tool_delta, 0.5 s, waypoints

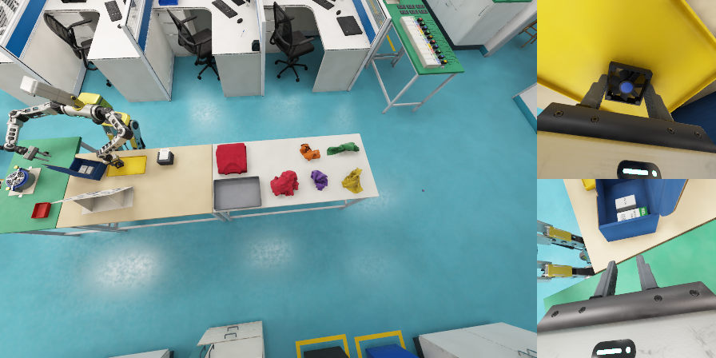R -1861 1531 722, 70 71 -10, -13 -1 -99, 32. L -1353 1661 734, 0 100 1, -88 0 -47, 59. Base. Camera 1682, 3 94 34, 100 -4 0

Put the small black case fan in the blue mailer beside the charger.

R500500500 L496533409499501483496 B500500500
